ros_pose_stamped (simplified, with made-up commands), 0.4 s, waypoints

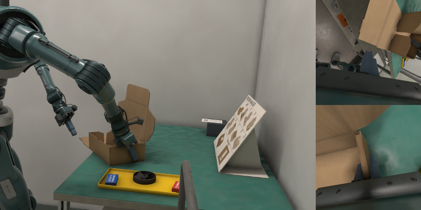R 486 -232 786, 46 3 -89, 7 -100 0, 9. L 327 134 798, 33 -58 -74, 16 -74 65, 0. Base. Camera -43 -1393 1251, 47 86 -19, 88 -46 6
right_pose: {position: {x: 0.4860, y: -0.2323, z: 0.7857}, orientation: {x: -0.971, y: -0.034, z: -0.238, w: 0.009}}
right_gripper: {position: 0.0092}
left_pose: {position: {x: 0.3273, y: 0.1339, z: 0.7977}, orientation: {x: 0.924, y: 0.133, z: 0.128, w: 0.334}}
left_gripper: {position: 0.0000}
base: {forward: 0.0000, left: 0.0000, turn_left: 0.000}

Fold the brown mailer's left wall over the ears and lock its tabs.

right_pose: {position: {x: 0.4860, y: -0.2323, z: 0.7776}, orientation: {x: -0.969, y: -0.034, z: -0.245, w: 0.010}}
right_gripper: {position: 0.0048}
left_pose: {position: {x: 0.3417, y: 0.1494, z: 0.7397}, orientation: {x: 0.905, y: 0.082, z: 0.132, w: 0.396}}
base: {forward: 0.0000, left: -0.0001, turn_left: 0.000}
